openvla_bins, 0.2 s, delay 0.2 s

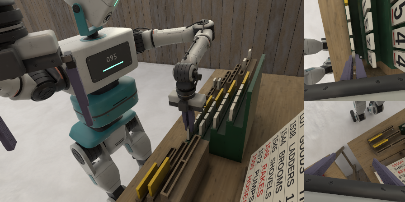R -188 53 369, 13 85 52, 93 -28 22, 128. L 154 109 812, 18 79 59, 85 18 -50, 9. Base. Camera 612, -13 -85 -52

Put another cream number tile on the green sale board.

128 128 128 128 128 128 255 128 131 130 128 128 128 0 128 128 128
